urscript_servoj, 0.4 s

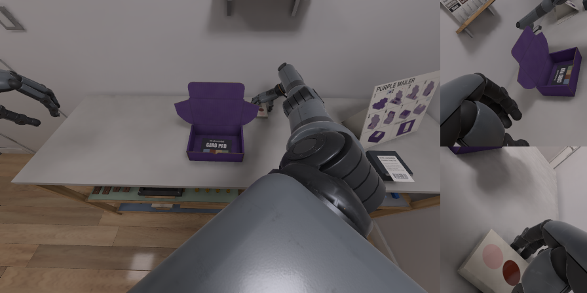R joints 34 60 -2 22 92 -79 -104, 487 -666 816, 13 -8 -99, 66 75 3, 86, tips 16 -4 124, 28 98 125, 6 98 125, -17 98 121. L joints 56 44 -13 96 97 -97 -31, 580 124 1161, 2 -13 -99, -9 99 -14, 26, tips 17 -25 123, 25 -68 124, 6 -68 125, -15 -69 121. Torso joints 663. Base. Head -39 55. Camera 106 -45 1407, 45 -36 -82, -63 -78 0
servoj([0.5974, 1.0558, -0.0363, 0.3840, 1.5991, -1.3742, -1.8162]) # right
rq_move(28) # right
set_thumb([0.016, -0.004, 0.124]) # right
set_index([0.028, 0.098, 0.125]) # right
set_middle([0.006, 0.098, 0.125]) # right
set_ring([-0.017, 0.098, 0.121]) # right
servoj([0.9838, 0.7597, -0.2343, 1.6669, 1.6860, -1.6873, -0.5346]) # left
rq_move(185) # left
set_thumb([0.017, -0.025, 0.123]) # left
set_index([0.025, -0.068, 0.124]) # left
set_middle([0.006, -0.068, 0.125]) # left
set_ring([-0.015, -0.069, 0.121]) # left
set_torso([0.663])
set_base([0.000, 0.000, 0.0000])
set_head([-0.6762, 0.9590])

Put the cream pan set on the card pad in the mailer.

servoj([0.6055, 1.0597, -0.0340, 0.3758, 1.5976, -1.3813, -1.8189]) # right
rq_move(27) # right
set_thumb([0.017, -0.004, 0.123]) # right
set_ring([-0.018, 0.098, 0.121]) # right
rq_move(184) # left
set_thumb([0.017, -0.026, 0.123]) # left
set_ring([-0.014, -0.069, 0.121]) # left
set_base([0.000, 0.000, -0.0003])
